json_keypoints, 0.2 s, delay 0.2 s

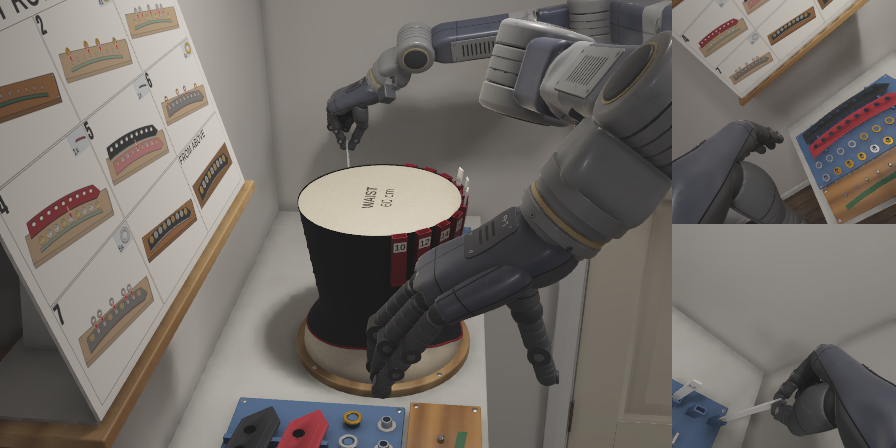R 641 -498 183, 9 -21 -97, 99 -10 11, 0, tips 15 38 124, 17 51 126, 6 43 73, -10 41 65, -22 39 58. L 430 392 363, 0 0 -100, -100 0 0, 96, tips 15 12 123, 21 -106 124, 4 -106 125, -13 -107 122, -28 -104 102. Base. Camera 445 861 728, 14 -87 -46, -99 -14 -5
{"right": {"points": [630.9, -473.5, 299.6, 631.6, -497.1, 181.6, 651.3, -499.1, 183.8], "thumb": [14.7, 38.0, 124.2], "index": [16.8, 51.1, 125.6], "middle": [5.9, 43.3, 73.4], "ring": [-10.3, 40.5, 64.7], "little": [-21.6, 39.5, 58.2]}, "left": {"points": [430.7, 391.8, 482.7, 372.4, 392.0, 362.9, 488.4, 392.0, 362.6], "thumb": [15.0, 12.0, 123.1], "index": [21.1, -105.7, 124.2], "middle": [4.0, -106.2, 125.3], "ring": [-12.6, -106.9, 121.5], "little": [-28.2, -104.4, 102.2]}, "base": [0.0, 0.0, 0.000]}

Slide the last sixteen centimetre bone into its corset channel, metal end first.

{"right": {"points": [617.2, -459.9, 399.2, 623.1, -482.9, 281.1, 642.6, -478.5, 282.9], "thumb": [16.6, 49.7, 119.9], "index": [19.1, 39.1, 120.5], "middle": [6.0, 43.3, 69.2], "ring": [-10.2, 40.4, 60.4], "little": [-20.3, 40.5, 54.7]}, "left": {"points": [430.5, 391.9, 482.8, 372.2, 392.2, 363.0, 488.2, 392.2, 362.7]}}
